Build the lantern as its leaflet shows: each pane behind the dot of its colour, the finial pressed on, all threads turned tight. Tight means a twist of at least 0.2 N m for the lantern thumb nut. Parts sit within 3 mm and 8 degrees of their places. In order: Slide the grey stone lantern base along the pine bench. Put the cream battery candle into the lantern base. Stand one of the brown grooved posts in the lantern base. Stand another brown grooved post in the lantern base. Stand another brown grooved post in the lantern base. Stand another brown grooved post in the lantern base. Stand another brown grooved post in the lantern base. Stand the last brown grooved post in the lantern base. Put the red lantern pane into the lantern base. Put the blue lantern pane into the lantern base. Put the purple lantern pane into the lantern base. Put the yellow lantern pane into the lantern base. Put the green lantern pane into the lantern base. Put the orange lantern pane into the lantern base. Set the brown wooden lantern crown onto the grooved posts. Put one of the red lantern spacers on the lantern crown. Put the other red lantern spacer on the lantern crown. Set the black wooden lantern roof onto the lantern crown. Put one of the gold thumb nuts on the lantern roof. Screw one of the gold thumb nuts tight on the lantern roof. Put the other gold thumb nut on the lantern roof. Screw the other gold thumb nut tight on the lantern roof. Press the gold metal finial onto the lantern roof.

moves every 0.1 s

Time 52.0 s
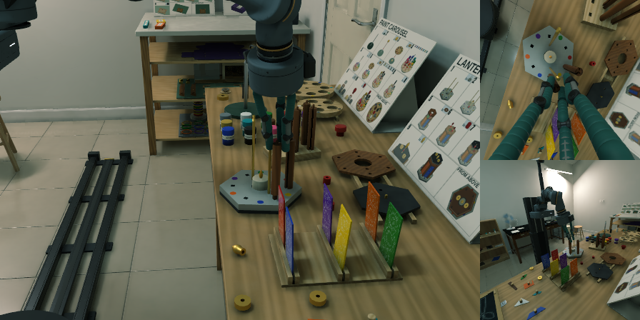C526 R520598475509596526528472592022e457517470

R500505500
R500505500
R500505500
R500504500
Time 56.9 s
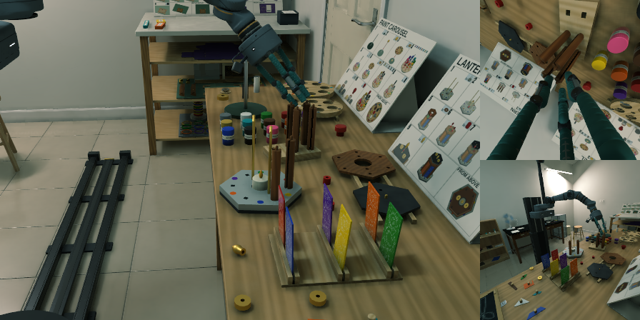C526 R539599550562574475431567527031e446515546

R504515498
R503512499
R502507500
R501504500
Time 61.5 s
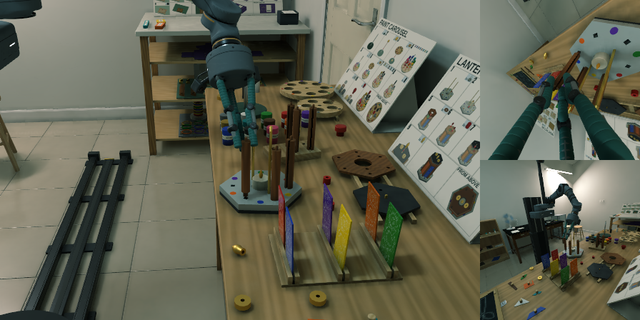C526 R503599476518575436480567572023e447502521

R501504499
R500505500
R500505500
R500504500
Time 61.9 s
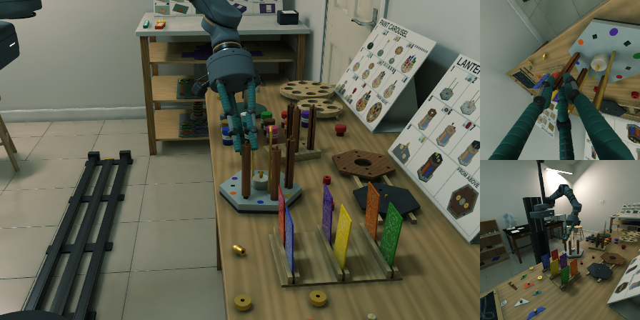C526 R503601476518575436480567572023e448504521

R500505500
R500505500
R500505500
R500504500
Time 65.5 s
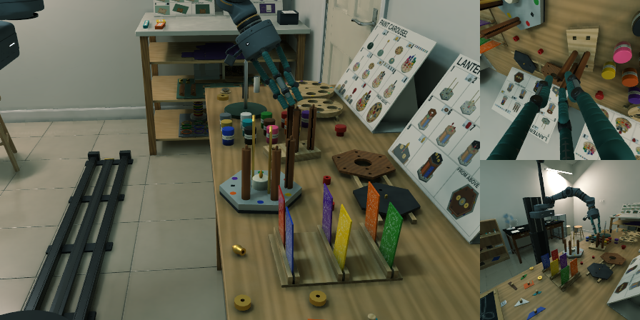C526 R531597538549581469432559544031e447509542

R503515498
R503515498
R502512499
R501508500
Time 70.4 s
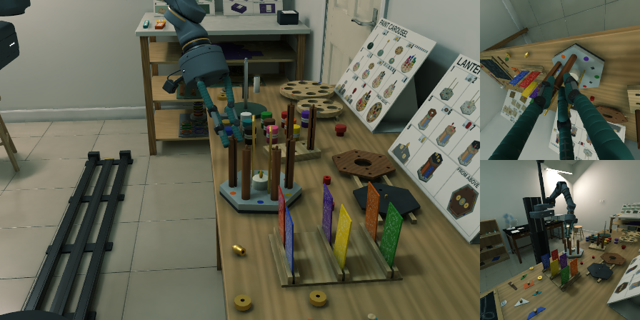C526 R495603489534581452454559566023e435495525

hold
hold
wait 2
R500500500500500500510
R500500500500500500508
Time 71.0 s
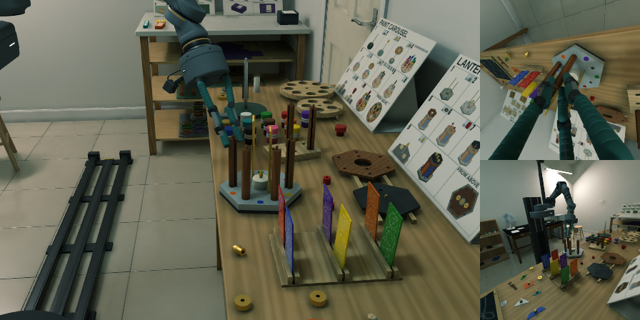C526 R495603489534581452454559566024e435495525

hold
hold
R499496501
R498488502
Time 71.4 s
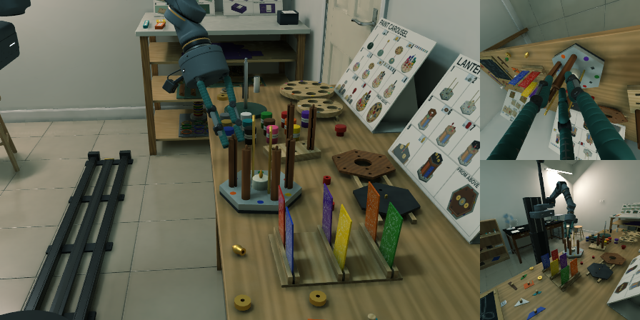C526 R495602489534581452454559566031e435494525

R499478507503503498500
R501470514509511493500
R507468521516517489500
R517470528523521487500
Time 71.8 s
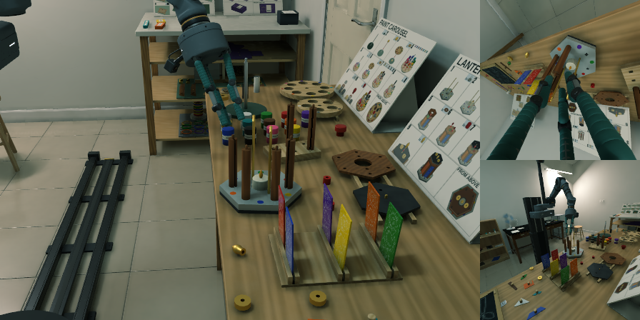C526 R496590495536583458469553579031e431484526

R527475533527522487500
R534482535528521488500
R538487536529520490500
R540491536530520492500
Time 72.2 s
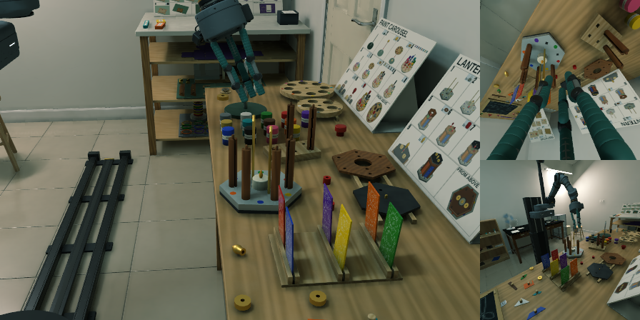C526 R506582508540589478501524597031e433478522

R541495535531519493500
R543499535531519495500
R544502534531519497500
R543506534532520498500
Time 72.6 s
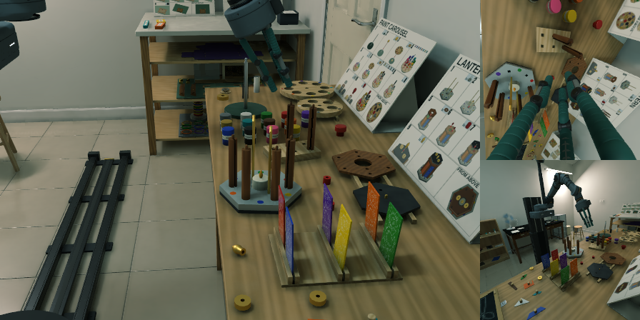C526 R526581525545589508535475590031e444483515

R541510532531520500500
R537513527528520502500
R531516522524519503500
R522519515519517503500
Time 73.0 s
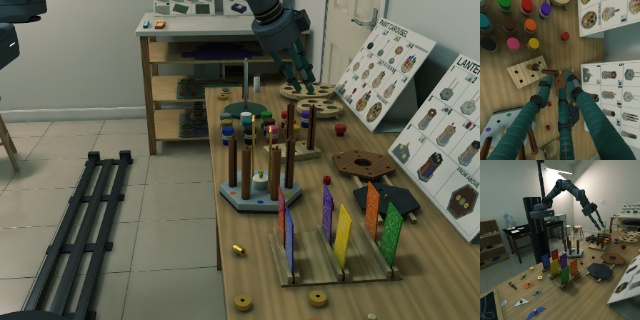C526 R541586537547584529560446559031e454498511

R514518509513514502500
R508515505507508501500
R504510502
R501505500
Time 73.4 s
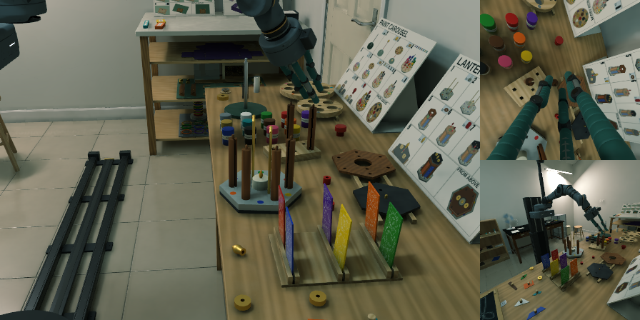C526 R545592540549581532568442544031e456507510

hold
hold
R502505500
R503512501
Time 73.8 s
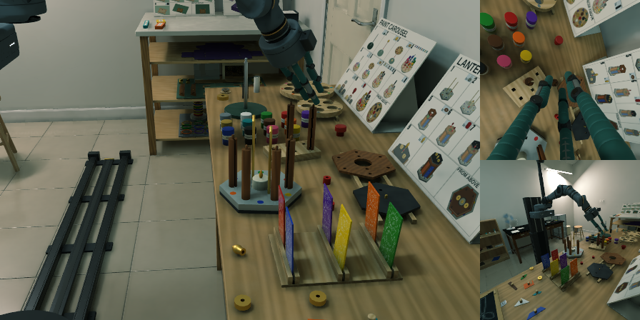C526 R545593540549581532568441544031e457508510

R504515501501501500500
R503515502
R502512502
R502508502
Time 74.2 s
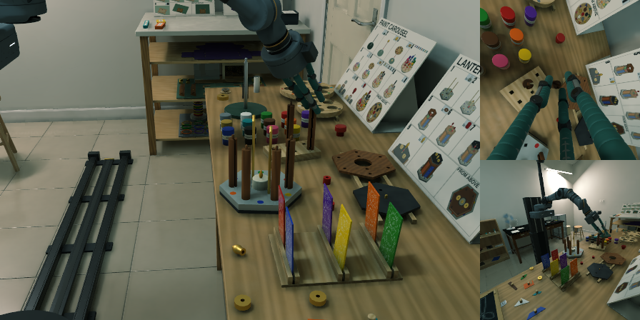C526 R547600540549581533568441543031e458514511

R501504500
hold
hold
hold
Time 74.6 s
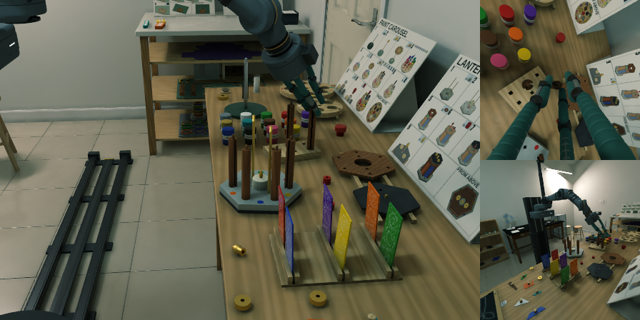C526 R547601540549581533568441543031e458515510

R500500500499500500487
hold
hold
hold
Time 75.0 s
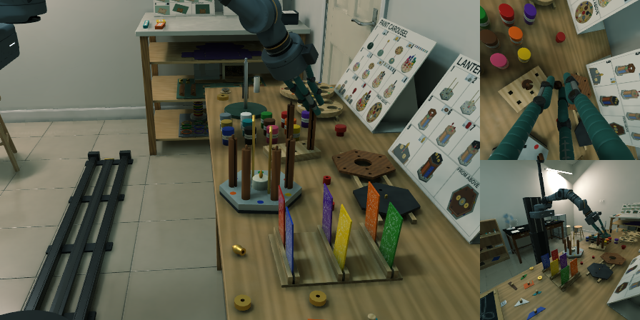C526 R547601540549581532568441544023e458515511

hold
R500498500
R500491500500500500505
R498483499500498500500
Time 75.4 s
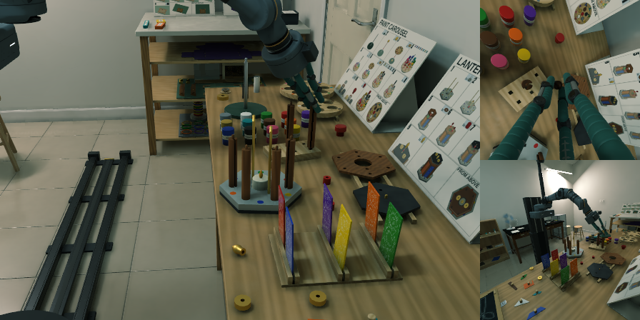C526 R547598540549581532568441544023e458514511

R493476491499491500500
R486475480499484501500
R479479468499482502500
R474485460500482503500
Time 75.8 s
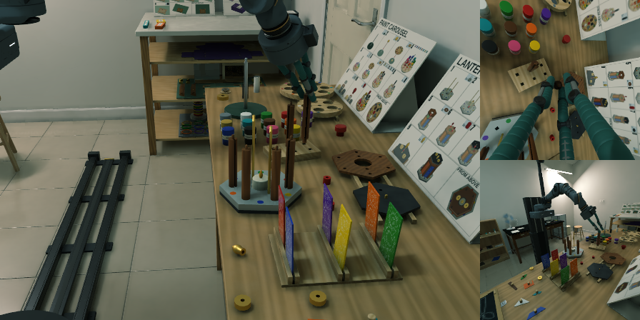C526 R540589530541582540557443559023e457504502

R472492457500484504500
R471497457500485504500
R472502459500486503500
R473504461501487502500
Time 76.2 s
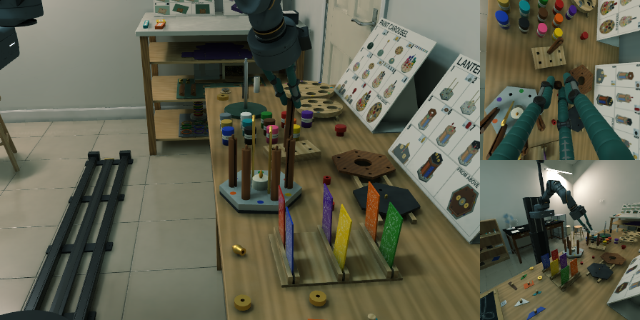C526 R528587512528583547545445570023e455500486

R477507466502488501500
R481509472502489500500
R486511480502489498500
R491512488502490497500
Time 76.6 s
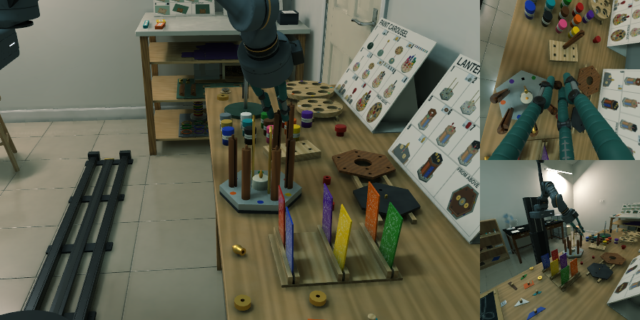C526 R521592501521581554532442575023e455502474

R495512494501493498500
R499510498500497499500
R500506500500499499500
hold
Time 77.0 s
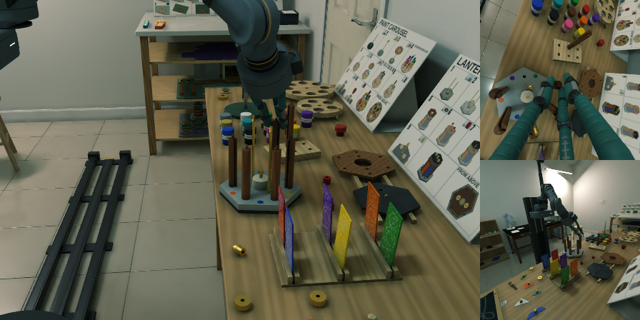C526 R520595500520581556527441576023e456507471

hold
hold
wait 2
R500502500
R500504500
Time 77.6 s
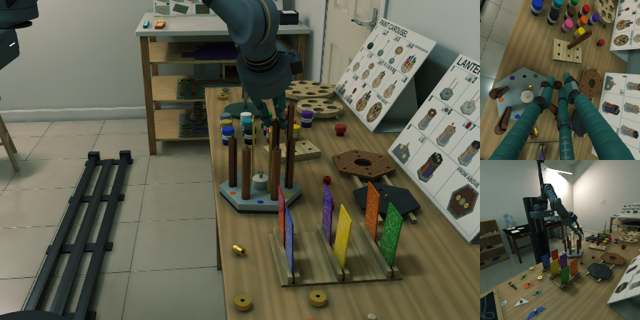C526 R520595500520581556527441576023e456507471

R501505500
R501504500
R500504500
R499505500
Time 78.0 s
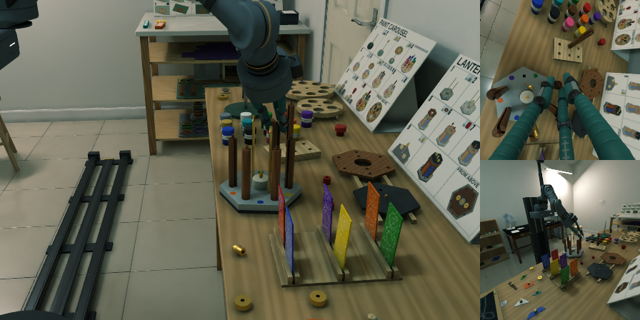C526 R521597500520581556527441576023e456508471

R500505500
R500505500
R500505500
R500504500
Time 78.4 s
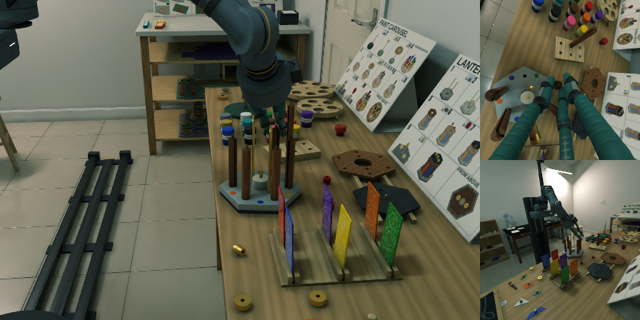C526 R520600500520581556527441576023e456510471

R500502500
hold
hold
R500502500500500500510
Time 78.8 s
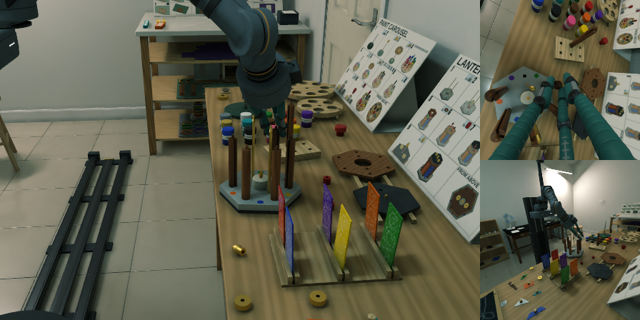C526 R520600500520581556527441576023e456510471

R500502500500500500508
hold
hold
R500494499
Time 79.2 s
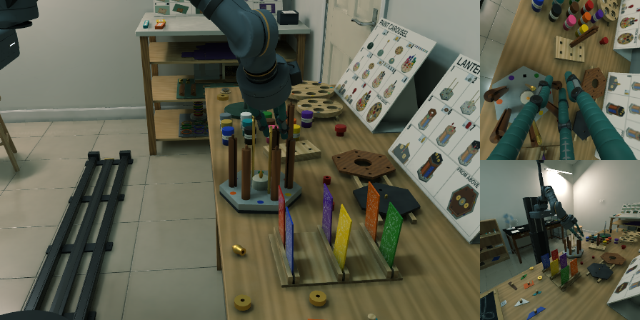C526 R520600500520581556527441576031e456510471

R499485498
R498478497497498498500
R498474498493493494500
R499472504487487489500
